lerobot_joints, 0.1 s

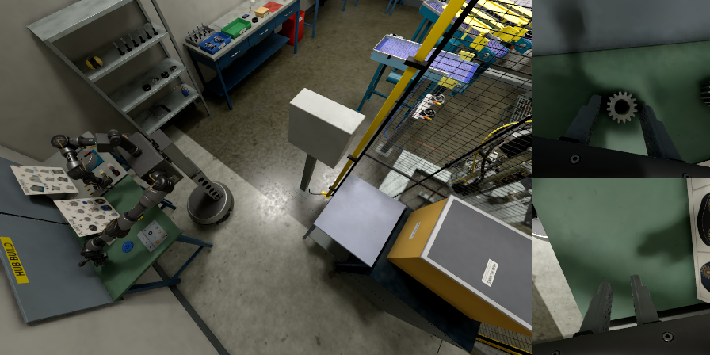R joints 111 39 -118 125 -69 4 79, 436 -269 976, 0 0 -100, 100 6 0, 24. L joints 82 2 -107 28 -45 3 107, 799 139 878, 48 -14 -87, -28 -96 0, 49. Torso joints 762. Base. Camera -126 1110 2245, -25 -35 -90, -69 72 -9
{"right_j1.pos": 110.6, "right_j2.pos": 39.3, "right_j3.pos": -118.4, "right_j4.pos": 125.4, "right_j5.pos": -68.8, "right_j6.pos": 4.4, "right_j7.pos": 79.4, "right_grip.pos": 22, "left_j1.pos": 81.6, "left_j2.pos": 2.2, "left_j3.pos": -107.3, "left_j4.pos": 28.4, "left_j5.pos": -44.8, "left_j6.pos": 3.4, "left_j7.pos": 106.6, "left_grip.pos": 44, "t1.pos": 761.8, "forward.pos": 0.0, "left.pos": 0.0, "turn_left.pos": 0.0}

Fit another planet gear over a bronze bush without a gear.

{"right_j1.pos": 110.6, "right_j2.pos": 39.3, "right_j3.pos": -118.4, "right_j4.pos": 125.4, "right_j5.pos": -68.8, "right_j6.pos": 4.4, "right_j7.pos": 79.3, "right_grip.pos": 22, "left_j1.pos": 81.5, "left_j2.pos": 1.9, "left_j3.pos": -107.5, "left_j4.pos": 27.7, "left_j5.pos": -44.8, "left_j6.pos": 3.7, "left_j7.pos": 106.4, "left_grip.pos": 20, "t1.pos": 761.7, "forward.pos": -0.2, "left.pos": 0.0, "turn_left.pos": 0.0}
